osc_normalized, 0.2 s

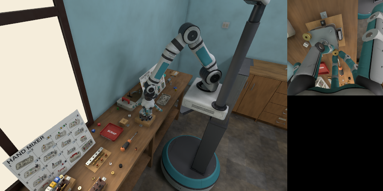R 400 285 123, 5 0 -100, -41 91 -2, 19, tips 0 -17 147, 111 -36 131, 10 14 147, -11 15 146, -112 -37 130. Base. Camera -21 1062 958, 40 -69 -60, -86 -51 2

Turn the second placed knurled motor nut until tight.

[-0.011, 0.006, -0.005, 0.005, -0.110, -0.213, 0.86, 0.000, 0.013, 0.001, 0.000, 0.000, 0.000, -0.007, 0.000, 0.000, 0.008, -0.002, 0.001, 0.000, 0.000, 0.000, 0.000, 0.000, 0.000]
